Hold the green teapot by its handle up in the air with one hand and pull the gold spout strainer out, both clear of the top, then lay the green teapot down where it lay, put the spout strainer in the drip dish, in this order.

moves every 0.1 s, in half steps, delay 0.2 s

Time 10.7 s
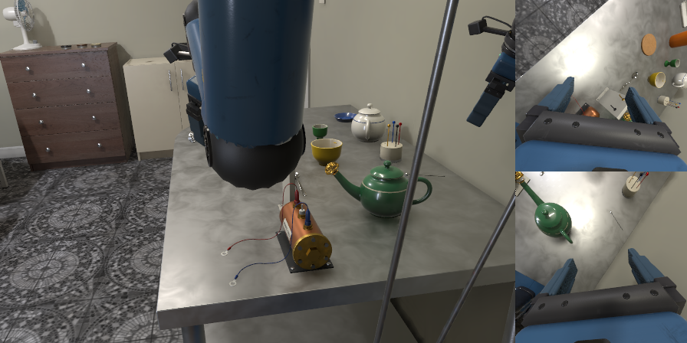C523 R609562458482589541559476577094e609537359 L477562451497587550568465565094e496536347

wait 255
R496500499500498502500 L509502508499500496500
R488500498498494502500 L519506518497500491500
R478498498495488503500 L535510531495502483500
R468498498493484507460 L551516544490504476466
R458498497490480508460 L562516552487504471500
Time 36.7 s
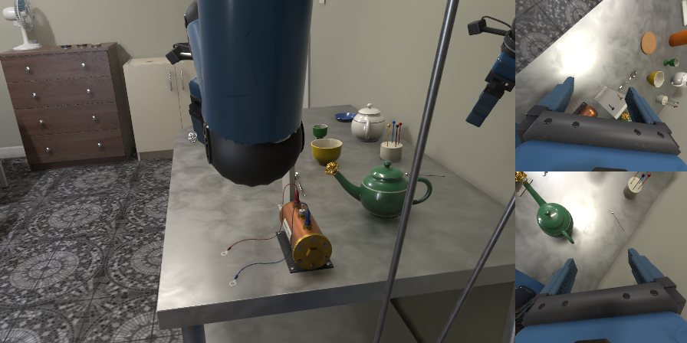C523 R607562458480590539557478579094e609536360 L480563453502588548566463565094e495535352

R452494496490476508460 L568512553485502471500
R452492494490474510500 L569508549483502471500
R453490492490472510500 L568506542481502470500
R455490488490472510463 L564502538479500470500
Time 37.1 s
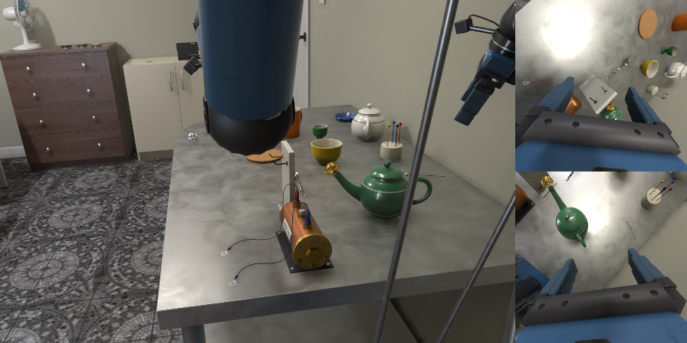C523 R597561457469591529544487589092e609535366 L494566465521590538559457568083e494529367

R459488489492474511500 L561498535477498471500
R468488488492478511500 L552494527478498476500
R477488492492482509500 L543492520481498482500
R485492493495488505500 L530494511484498487500
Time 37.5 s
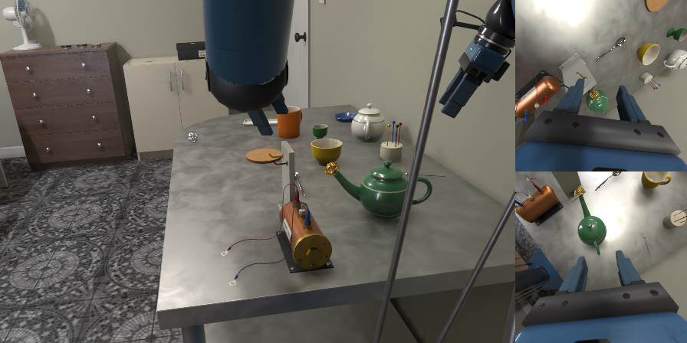C523 R588559455457589515526496596048e609533371 L508567473541588523549457576060e494520381

R491494494497492504500 L517494505491498492500
L506496501496500497500
hold
L500498500500500500500
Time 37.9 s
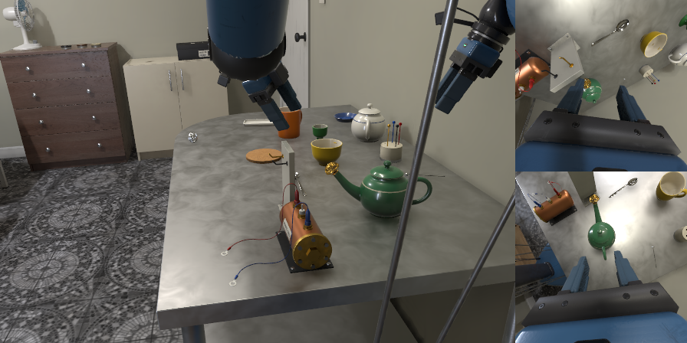C523 R585557454453588508518500598048e609533373 L514566475548586515545461581060e494515387

hold
L500500500
hold
R500502500
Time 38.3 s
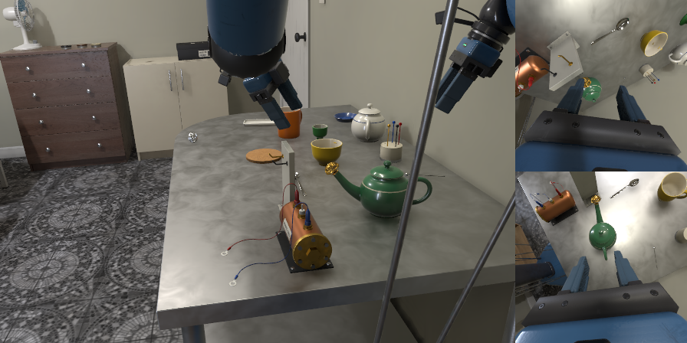C523 R585557453453588508518500598048e609533373 L514565475548586515545461581060e494515387

R500506500e500506500 Le500506500
R500510498e500514500 Le500514500
R500516500e500518500 L500498500e500518500
R500520500e500522500 L500496500e500522500
